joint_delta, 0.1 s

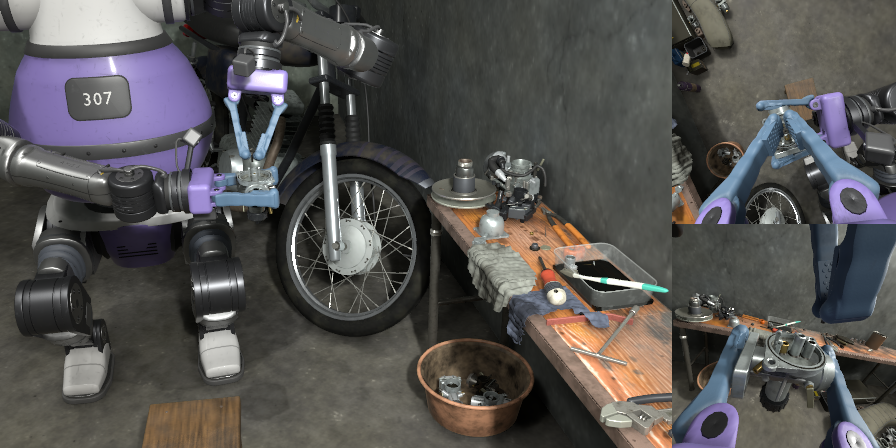R joints 49 -11 -68 51 -40 29 -102, 505 283 209, 10 100 -1, 100 -10 1, 84. L joints 55 50 -44 110 66 -93 -137, 525 260 275, 34 -17 -92, -9 -99 15, 2. Torso joints 6. Camera 1535 204 615, -89 16 -42, 19 98 -3

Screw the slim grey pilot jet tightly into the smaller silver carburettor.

R501500499501500499501490 L486504496501491515497498
